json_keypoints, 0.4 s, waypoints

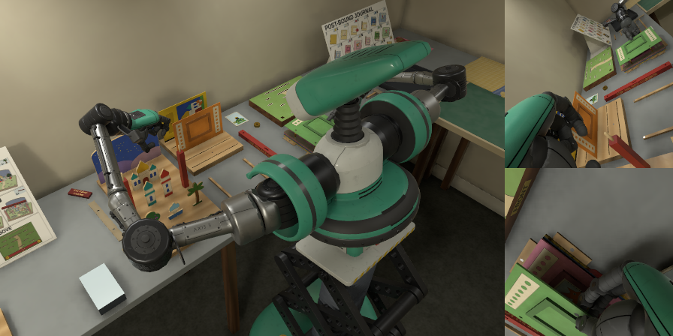R 399 -366 64, -2 99 -10, 2 -10 -99, 0, tips 16 42 124, 26 53 125, 7 53 125, -10 43 55, -22 42 50. L 477 290 261, 7 -26 -96, -23 94 -26, 17, tips 17 -24 107, 17 -69 108, 6 -43 74, -10 -41 66, -21 -39 60. Base. Camera -374 664 992, 56 -47 -68, -65 -76 0
{"right": {"points": [401.4, -485.6, 76.2, 398.8, -365.3, 74.1, 399.2, -367.3, 54.2], "thumb": [16.2, 42.4, 124.1], "index": [25.7, 53.2, 124.9], "middle": [6.7, 52.6, 125.4], "ring": [-10.2, 42.7, 55.5], "little": [-22.0, 41.8, 50.4]}, "left": {"points": [469.0, 320.9, 377.0, 472.6, 307.7, 256.4, 481.2, 272.9, 266.2], "thumb": [16.8, -24.2, 106.6], "index": [16.9, -69.2, 107.8], "middle": [6.4, -43.4, 73.7], "ring": [-9.9, -40.6, 66.3], "little": [-21.1, -38.7, 59.8]}, "base": [0.0, 0.0, 0.000]}

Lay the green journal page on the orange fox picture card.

{"right": {"points": [402.0, -485.8, 69.4, 399.5, -365.5, 65.1, 400.0, -367.9, 45.3], "thumb": [18.3, 78.6, 103.1], "index": [20.2, 38.2, 117.9], "middle": [4.2, 33.3, 113.3], "ring": [-10.7, 42.2, 56.0], "little": [-21.3, 41.0, 51.0]}, "left": {"points": [469.2, 321.1, 376.9, 472.7, 307.9, 256.2, 481.4, 273.0, 266.1], "middle": [6.4, -43.1, 73.3], "ring": [-9.9, -40.7, 65.7], "little": [-20.8, -38.7, 59.8]}, "base": [0.0, 0.1, 0.000]}
